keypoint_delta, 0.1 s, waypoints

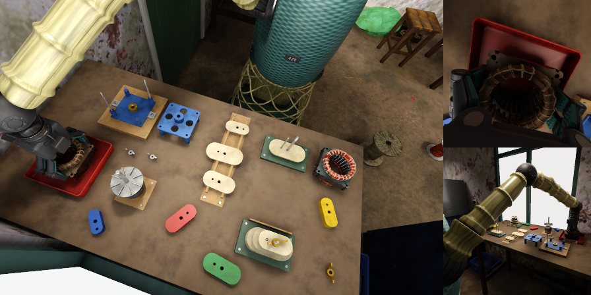R -380 608 249, 0 100 0, 31 0 95, 101. Camera 642, 8 89 44, 100 -9 0

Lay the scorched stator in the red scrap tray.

R500504500498500489502500511
